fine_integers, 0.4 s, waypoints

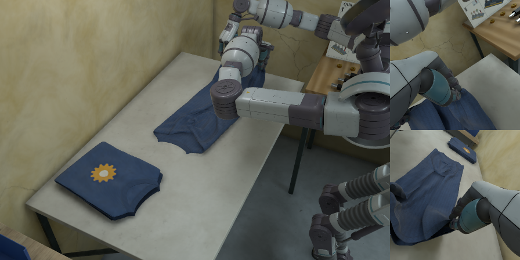R 774 -381 948, 0 -3 -100, 28 96 -3, 0, tips 20 49 154, 30 67 155, 6 65 154. L 584 -355 948, 0 -4 -100, 7 100 -4, 0, tips 21 -47 153, 30 -64 155, 6 -63 155. Base. Camera 153 1284 1989, 33 -68 -66, -90 -43 -1
77354,-38068,94785,4389,31097,-465,0,2042,4918,15392,2982,6681,15515,622,6473,15439,58431,-35524,94806,1077,31356,-697,0,2081,-4691,15306,2966,-6414,15495,621,-6258,15499,0,0,0

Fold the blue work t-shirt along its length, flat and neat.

77923,-34845,98403,4376,31114,-820,4,2313,6999,14631,2908,5387,14991,658,5855,15146,58908,-32394,98394,1081,31416,-994,0,2280,-6426,14726,2910,-5203,14995,663,-5716,15203,9,2,0
